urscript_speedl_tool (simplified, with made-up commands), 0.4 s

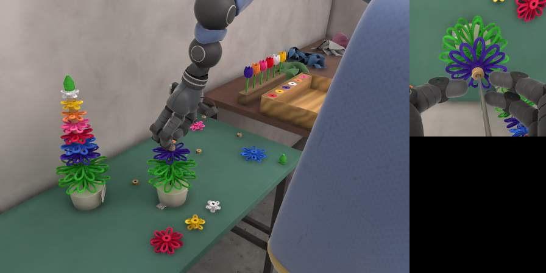R -77 482 834, -33 94 6, -52 -12 -84, 24, tips 0 -25 159, 15 24 161, -15 20 160. Camera 674, 1 49 87, 100 -3 0

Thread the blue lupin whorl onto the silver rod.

speedl(in_tool([0.011, 0.000, -0.008, 0.00, 0.00, 0.00]), a=5)
rq_move(215)
set_thumb([0.000, 0.005, 0.000])
set_index([0.000, -0.005, 0.000])
set_middle([0.000, -0.003, 0.000])
